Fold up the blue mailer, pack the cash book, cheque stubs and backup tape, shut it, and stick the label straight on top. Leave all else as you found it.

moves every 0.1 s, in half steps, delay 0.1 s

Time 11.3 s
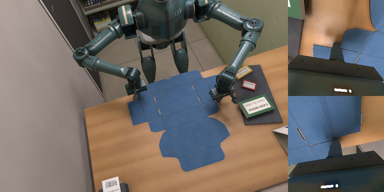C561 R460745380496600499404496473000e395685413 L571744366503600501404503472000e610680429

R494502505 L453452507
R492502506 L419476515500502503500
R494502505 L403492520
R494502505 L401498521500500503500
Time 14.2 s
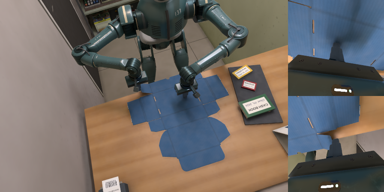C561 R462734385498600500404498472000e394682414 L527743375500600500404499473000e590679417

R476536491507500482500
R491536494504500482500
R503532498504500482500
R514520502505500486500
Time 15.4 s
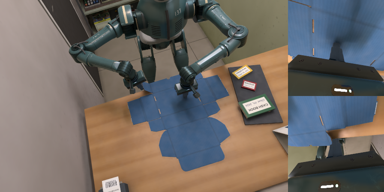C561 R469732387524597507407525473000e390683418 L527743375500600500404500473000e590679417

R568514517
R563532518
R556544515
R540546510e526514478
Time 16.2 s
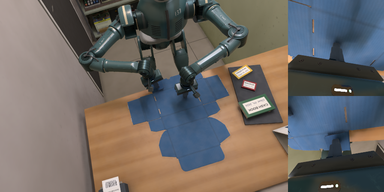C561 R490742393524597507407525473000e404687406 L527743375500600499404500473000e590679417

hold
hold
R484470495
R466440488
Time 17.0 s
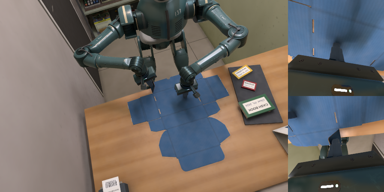C561 R479730388521598506406522473000e398682410 L527743375500600499404500473000e590679417

R501514390495498521500e563488454
R507520388494500519500
R504520388493500518500
R499524388495500516500
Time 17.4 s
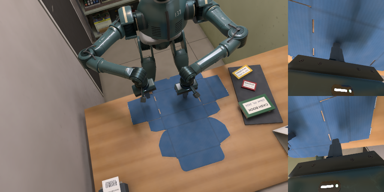C561 R476731367508600503404508473000e408680403 L527743375500600499404500473000e590679417

R488528390497500512500
R477532392496500508500
R473538403496500505500
R476544421
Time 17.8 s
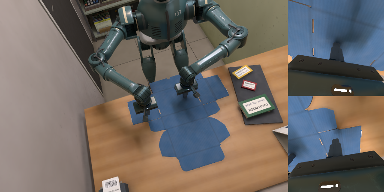C561 R473735344499600500404499472000e421681396 L527743375500600499404500473000e590679417

R484548452
R495548479
R501532494
R502514499498500501500
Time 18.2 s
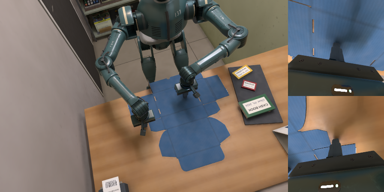C561 R469744334497600500404497472000e428685394 L527743375500600499404500473000e590679417

hold
hold
R507502502500502500500
R512500503
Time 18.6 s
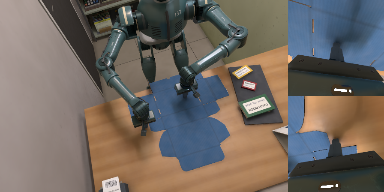C561 R470745333497600499404496472000e428686394 L527743375500600499404500473000e590679417

R515500504
R512498503
R508488501
R506474501
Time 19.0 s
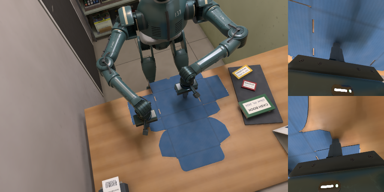C561 R472745334497600499404496473000e428686394 L527743375500600499404500473000e590679417

R511464502
R515458504
R521458505
R519464506
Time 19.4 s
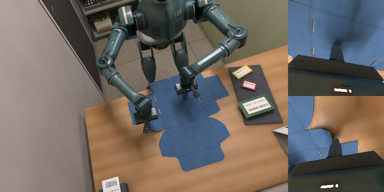C561 R473738335496600499404496473000e429683394 L527743375500600499404500473000e590679417

R499486498502500493500
R473512490505500486500
R463530487504500482500
R476536491504500482500
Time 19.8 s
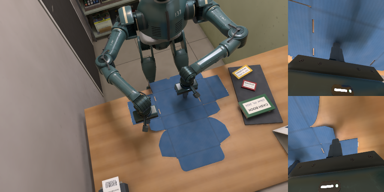C561 R473735335501600500404501473000e428682394 L527743375500600499404500473000e590679417

R490536497505500484500
R502532499505500484500
R514520502504500485500
R522506506503500488500
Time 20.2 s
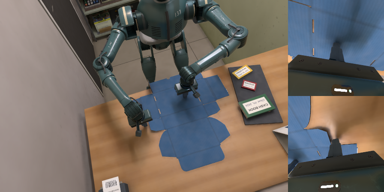C561 R470742334513599504405514473000e424687395 L527743375500600499404500473000e590679417

R525484507503500488500
R524466505503500488500
R537454510504500489500
R552452513
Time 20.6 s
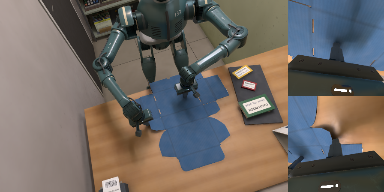C561 R474739335522597506406523474000e423687395 L527743375500600500404500473000e590679417

R564462520
R570478520
R570496520
R569514519
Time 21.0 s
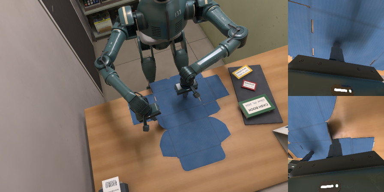C561 R486731338525597507407526475000e428684394 L527743376500600500404500473000e590679417

R564532515
R555546514
R540548510
R525544507
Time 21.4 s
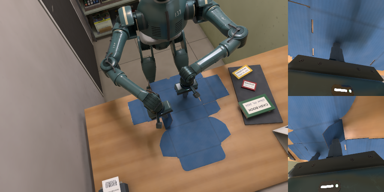C561 R500736342525597507407526474000e435687392 L527743376500600500404500473000e590679417

R511528502
hold
hold
hold
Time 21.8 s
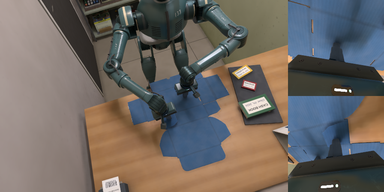C561 R503742343525597507407526474000e437690392 L527743376500600500404500473000e590679417

hold
hold
R499502498
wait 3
R486478495500500500540
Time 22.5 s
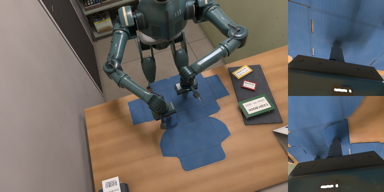C561 R503742343525597507407526474000e437690392 L527743376500600500404500473000e590679417

R475452496500500500540
R472440519498500507540
R476446545497500512540
R482460560496498518540e467462509
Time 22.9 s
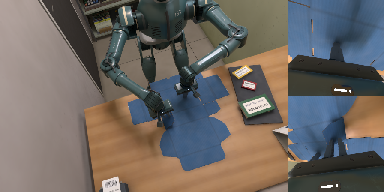C561 R499734344523597506406524474019e433686393 L527743376500600500404500473000e590679417

R489478563496500518540 L500508500
R503500550498500514540 L503484500
R510514537499500508540 L512456499
R518522534499500508540 L546448498
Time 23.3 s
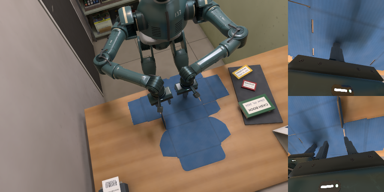C561 R497729356512599503404513474055e427680394 L527743376500600500404500473000e590679417

R520526537498500511536 L581460502
R523530541497500512500 L601476502
R521530542496500511500 L604484500
R515534534497500510500 L603492491502502499500
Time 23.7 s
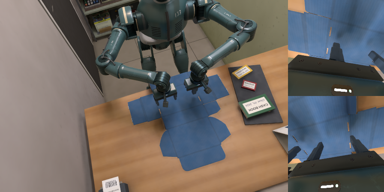C561 R501734364505600501404505474091e430681393 L542734376499600500404499473000e601675423

R512538523 L602502479502502496500
R508536511500500503500 L595514460
R504530505 L586524448502500496500e504506502
R500524500 L572532449501500494500e495512494
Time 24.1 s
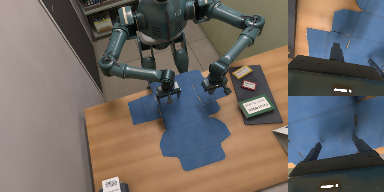C561 R504741370500600500404500474100e433683393 L563734371501600500404501474000e610677430

R500520500 L553536458e493520490
R499516498 L531542475e494522492
R500516500 L511542492e496518495
L500526497
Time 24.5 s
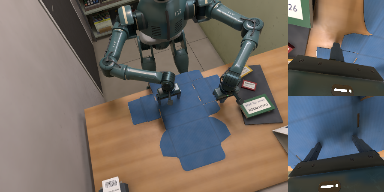C561 R504745370500600500404500474100e433684393 L575741362503600501404503474000e609680428

L499510498
hold
R500514500
L499506498
L490504497502498499500
L482504496
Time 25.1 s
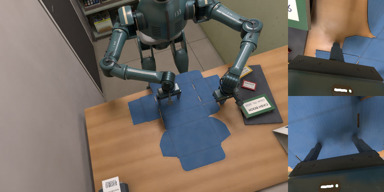C561 R504745370500600499404500474100e433685393 L575744362503600501404503474000e609681428

L478504494500498500500
L481502494
L486490495
L490474497
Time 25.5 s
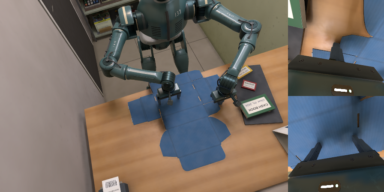C561 R504745370500600499404500474100e433685393 L572744362504600501404504472000e607681427

L486462495
L482456496
L475456493
L476462495
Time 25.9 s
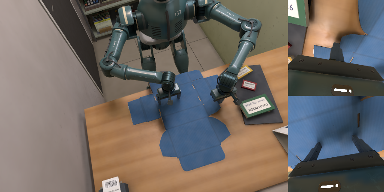C561 R504745370500600499404500474100e433685393 L571737361504600501404504472000e606678426

L498486501499500508500
L523512508496500515500
L534530509496500518500
L525536507496500518500
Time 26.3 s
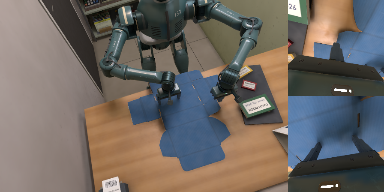C561 R504745370500600499404500474100e433685393 L571734362499600500404499472000e608677428

L511536502496500518500
L499532498495500516500
L486520495495500514500
L477506492498500511500
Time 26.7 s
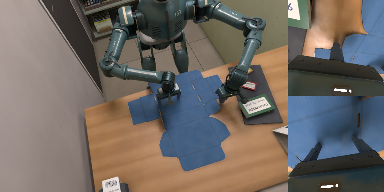C561 R504745370500600499404500474100e433685393 L574741362486599496405486473000e614683433

L474484492497500512500
L476466491495500514500
L464452489
R500514500 L449452485499500506500
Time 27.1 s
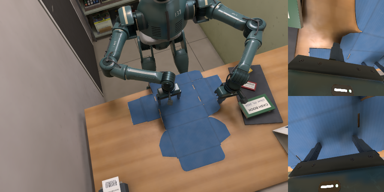C561 R504745370500600499403500474100e433685393 L570738361477597493407476473000e615684433

L434462482
L433478480e459482468
L432496478
L433514477
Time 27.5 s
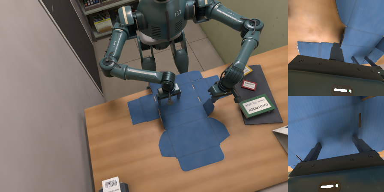C561 R504745370500600499403500474100e433685393 L558730358475597493407474473000e609680428

L437532479
L445544483
L460548487
L474542492
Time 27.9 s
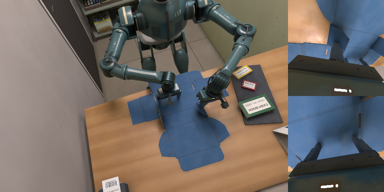C561 R504745370500600499403500474100e433685393 L545735354475597493407474473000e599682421

L489526496
hold
hold
hold
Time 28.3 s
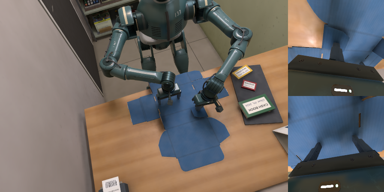C561 R504745370500600499403500474100e433685393 L541741353475597493407474473000e597685420

hold
hold
L500504497
hold
hold
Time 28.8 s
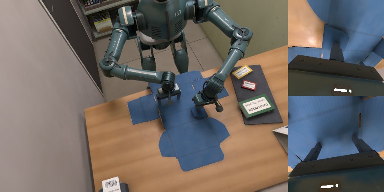C561 R504745370500600499403500474100e433685393 L541741353475597493407474473000e597685420

hold
L517472502
L534442509
L559430519501500494500
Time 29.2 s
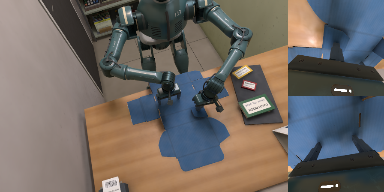C561 R504745370500600499403500474100e433685393 L542739353475597493407474473000e597684420

L569444533504502489500
L549470563506500485500
L521498592506500481500e550476540
L503514608506500481500e543478538
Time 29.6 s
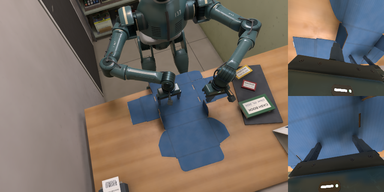C561 R504745370500600499403500474100e433685393 L554727361482598495406481473000e607677427

L497518610506500481500
L497522610507500482500
L504522609506500485500
L515526608504500489500
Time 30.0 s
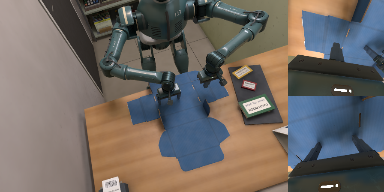C561 R504745370500600499403500474100e433685393 L554730384496600498404495473000e615674434

L525530604504500492500
L529536593504500495500e541508549
L527540577502500496500e535512544
L515544544e521516525
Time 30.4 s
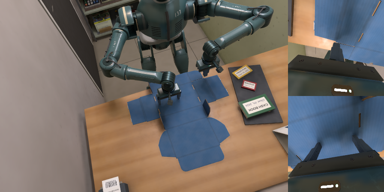C561 R504745370500600499403500474100e433685393 L559737406502600500404502472000e624675444

L505544516
L500528503
hold
hold
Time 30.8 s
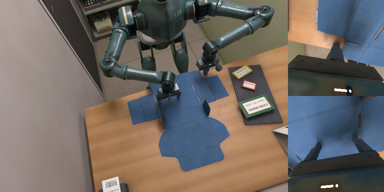C561 R504745370500600499403500474100e433685393 L561744412503600500404503472000e626678447

L490504493503502500500
L480504490
L476504488
L478502491
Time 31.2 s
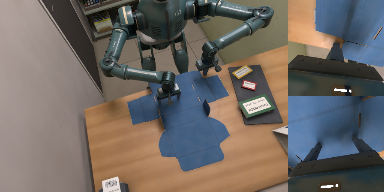C561 R504745370500600499403500474100e433685393 L560744412503600501404504473000e625678445

L487490492498502501500
L491476494
L490462493
L485458494
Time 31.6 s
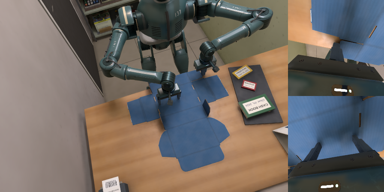C561 R504745370500600499404500474100e433685393 L557742411504600501404504474000e623677443

L480458490
L480464490
L502486496496500508500
L526510505495500514500
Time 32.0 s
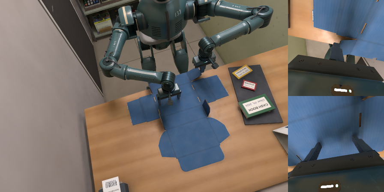C561 R504745369500600499404500474100e433685393 L554734410504600502404504474000e621673441

L534528509496500518500
L524534505496500518500
L510536500495500516500e528520541
L499532498495500516500
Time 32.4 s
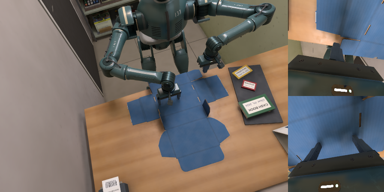C561 R504745369500600499404500474100e433685393 L560738411492600498404492474000e629678451

L485520496497500512500
L477506492498500511500
L476482491497500512500
L477464492495500514500
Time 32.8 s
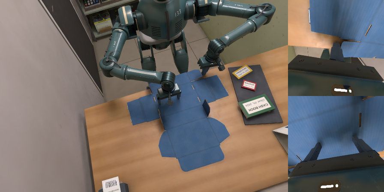C561 R504745369500600499404500474100e433684393 L557742411482598495405482474000e631681454

L466454491496500511500
L452452486
L438462481500500503500
L432476478501500502500
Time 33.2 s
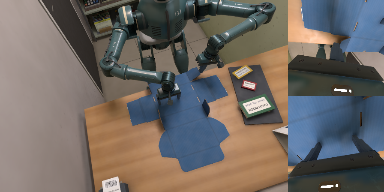C561 R504745369500600499404500473100e433685393 L551733409476597493407475475000e629678452

L430494480e454486437
L433514480e451490441
L438532481
L444542482
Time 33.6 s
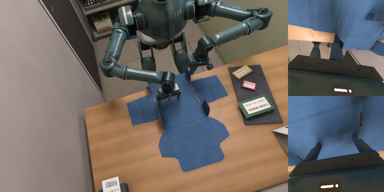C561 R504745369500600499404500473100e433685393 L536732405475597493407474474000e620676439

L459546488
L475542493
L488526497
hold
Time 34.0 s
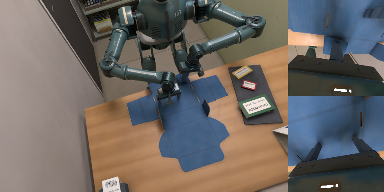C561 R504745369500600499404500473100e433685393 L527740402475597493407474474000e612679431

hold
hold
L517470502
L533440508502494499500
